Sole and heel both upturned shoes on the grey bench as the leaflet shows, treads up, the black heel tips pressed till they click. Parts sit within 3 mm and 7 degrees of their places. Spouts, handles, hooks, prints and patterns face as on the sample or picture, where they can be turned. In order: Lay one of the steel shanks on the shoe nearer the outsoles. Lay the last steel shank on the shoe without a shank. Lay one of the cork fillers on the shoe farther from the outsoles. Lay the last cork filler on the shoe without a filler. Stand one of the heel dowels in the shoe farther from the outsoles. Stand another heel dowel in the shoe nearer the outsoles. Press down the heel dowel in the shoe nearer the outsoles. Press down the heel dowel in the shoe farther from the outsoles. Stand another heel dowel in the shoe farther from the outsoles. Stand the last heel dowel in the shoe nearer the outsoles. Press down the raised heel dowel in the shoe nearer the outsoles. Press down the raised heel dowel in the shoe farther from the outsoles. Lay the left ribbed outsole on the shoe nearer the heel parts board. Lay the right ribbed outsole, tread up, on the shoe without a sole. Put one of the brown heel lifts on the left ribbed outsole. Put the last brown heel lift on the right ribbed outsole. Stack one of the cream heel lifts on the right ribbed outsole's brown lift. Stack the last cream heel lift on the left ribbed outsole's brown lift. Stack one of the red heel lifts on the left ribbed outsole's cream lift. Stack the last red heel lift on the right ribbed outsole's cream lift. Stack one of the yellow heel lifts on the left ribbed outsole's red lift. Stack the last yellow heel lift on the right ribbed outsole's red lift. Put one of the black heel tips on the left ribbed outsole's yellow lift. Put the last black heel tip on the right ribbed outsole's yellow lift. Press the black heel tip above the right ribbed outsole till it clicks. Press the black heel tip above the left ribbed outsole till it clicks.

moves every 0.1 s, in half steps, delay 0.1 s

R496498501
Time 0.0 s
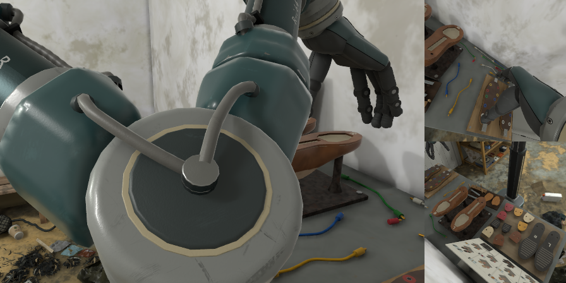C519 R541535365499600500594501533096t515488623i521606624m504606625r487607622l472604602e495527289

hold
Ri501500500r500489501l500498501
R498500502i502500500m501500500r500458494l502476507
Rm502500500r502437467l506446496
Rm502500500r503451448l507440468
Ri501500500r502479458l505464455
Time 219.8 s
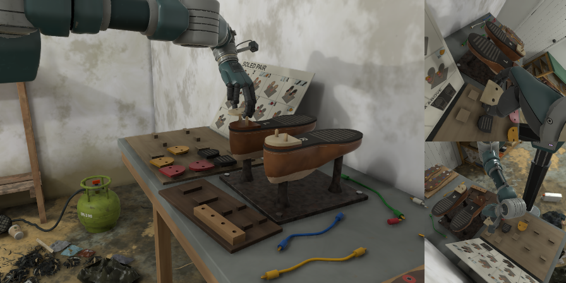C519 R520562497501600500541500409056t515510624i524581626m506581625r490541559l478541553e490503443

R491438402
R495462391498498502500
R499476387498498502500
R498494397e500374427
R498510415e488368453
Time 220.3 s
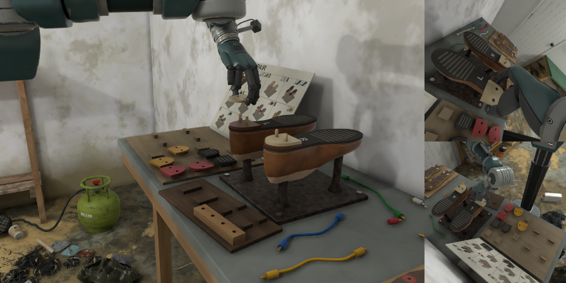C519 R519550469500600500544500410056t515510624i524581626m506581625r490541559l478541553e500484413

R499512437e490420463
R498520466e501490480
R501520492e504512497
Re501506504
R496502503
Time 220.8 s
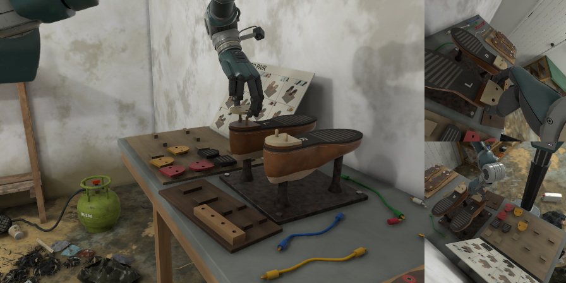C519 R520554461500600500543500410056t515510624i524581626m506581625r490541559l478540553e499474408

hold
R496498501
hold
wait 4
R496500503
hold
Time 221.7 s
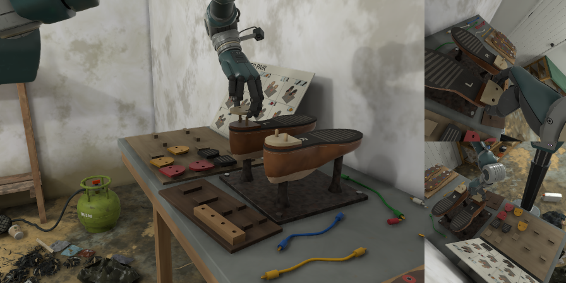C519 R519554461500600500543500410056t515510624i524581626m506581625r490541559l478541553e499474409

hold
hold
R498504498
R498508498500502500500
R498510500
R496506501500502500500
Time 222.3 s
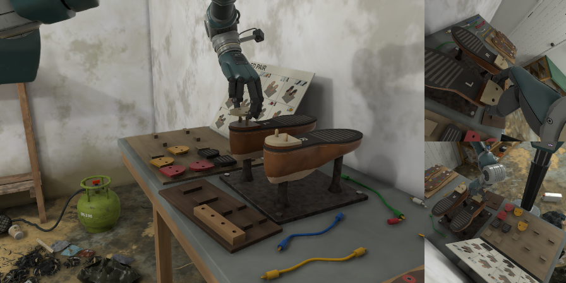C519 R519555461500600500542500409056t515510624i524581626m506581625r490541559l478540553e499475409

R496506501
R496508501
R498506500
hold
hold
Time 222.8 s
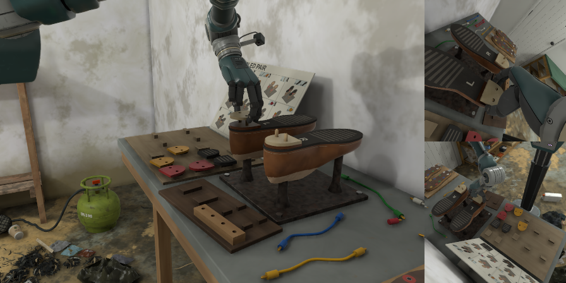C519 R519557461500600500542500409056t515510624i524581626m506581625r490541559l478540553e500476409

R496506501
R496514501
R498518500
R498514500
R496508501
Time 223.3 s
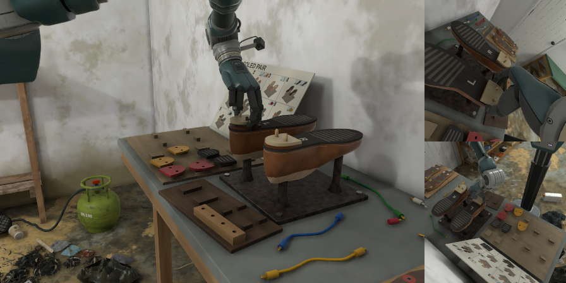C519 R520560461500600500542500409056t515510624i524581626m506581625r490541559l478540553e500478410

hold
hold
Rt500505500i500497499
Rt500502500i500499500m500499500
Rt500499500i500501500m500501500
Rt500499500i500501500m500502500
